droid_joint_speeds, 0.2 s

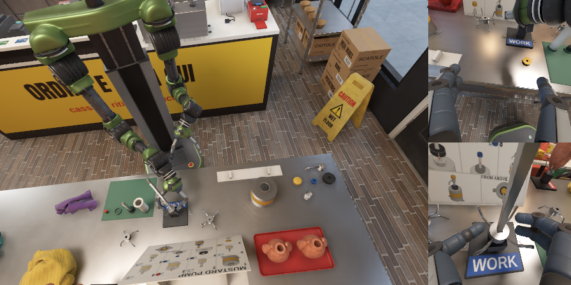R joints -26 15 90 -10 -46 109, 707 -36 892, 78 -41 -47, -34 -91 23, 46, tips 0 -32 130, 12 31 130, -12 31 130. L joints 3 -21 134 54 -81 59, 466 119 912, 76 -21 -61, -26 -97 1, 126, tips 0 75 145, 12 -74 146, -12 -74 146. Torso joints 569. Base. Camera 1073 107 1830, -55 15 -82, 38 92 -8

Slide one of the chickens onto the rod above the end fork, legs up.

[-0.17, -0.08, 0.50, -0.13, -0.44, 0.11, 0.63, 0.000, 0.000, 0.000, 0.000, 0.000, 0.000, 0.000, 0.000, 0.000, 0.00, 0.00, 0.00, 0.00, 0.00, 0.00, 0.00, 0.000, 0.000, 0.000, 0.000, 0.000, 0.000, 0.000, 0.000, 0.000, 0.000, 0.000, 0.000, 0.00]
